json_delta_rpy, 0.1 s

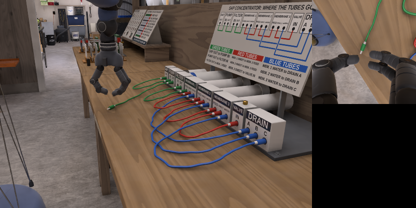R 506 -568 70, 0 0 -100, 71 -70 0, 22, tips 0 -23 159, 15 22 160, -15 21 160. Base. Camera 63 -1558 391, 53 79 -32, 83 -56 0

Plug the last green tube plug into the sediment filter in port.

{"arm": {"position": {"x": 2.2, "y": 2.3, "z": -6.7}}}
